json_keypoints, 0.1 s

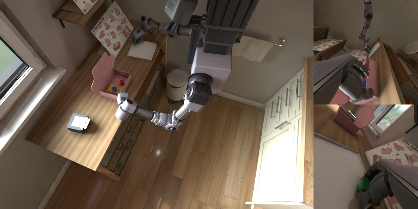R 588 -544 26, 24 -1 -97, 73 67 17, 28, tips 15 25 124, 22 68 125, 5 68 125, -11 40 61, -27 38 55. L 509 121 122, 33 -34 -88, -5 93 -38, 35, tips 15 -21 125, 23 -71 125, 5 -72 125, -13 -72 121, -33 -73 110. Base. Camera 144 721 1286, 10 -46 -88, -98 -18 -2
{"right": {"points": [559.0, -542.2, 142.5, 570.5, -559.7, 21.9, 605.2, -527.8, 30.1], "thumb": [15.0, 25.0, 124.4], "index": [22.3, 67.9, 125.4], "middle": [5.0, 67.7, 125.0], "ring": [-11.4, 40.0, 61.5], "little": [-27.1, 37.6, 55.5]}, "left": {"points": [470.0, 161.5, 227.5, 508.0, 146.2, 111.4, 510.5, 95.0, 132.2], "thumb": [14.9, -21.2, 124.6], "index": [22.7, -71.3, 125.5], "middle": [5.0, -71.7, 125.4], "ring": [-13.0, -72.3, 121.4], "little": [-33.4, -72.6, 109.5]}, "base": [0.0, 0.0, 0.000]}

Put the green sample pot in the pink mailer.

{"right": {"points": [559.0, -542.1, 142.9, 576.0, -554.6, 23.6, 599.8, -532.7, 29.2], "thumb": [16.0, 36.2, 121.3], "index": [21.3, 60.8, 123.5], "middle": [5.0, 63.1, 123.3], "ring": [-11.4, 39.9, 60.3], "little": [-27.0, 37.4, 54.6]}, "left": {"points": [470.0, 161.2, 227.5, 508.1, 146.2, 111.2, 510.6, 94.4, 132.3], "thumb": [14.9, -21.0, 124.2], "index": [22.2, -71.2, 125.4], "middle": [5.0, -71.5, 125.5], "ring": [-12.5, -71.5, 121.3], "little": [-33.4, -72.5, 109.6]}, "base": [0.2, 0.1, 0.000]}
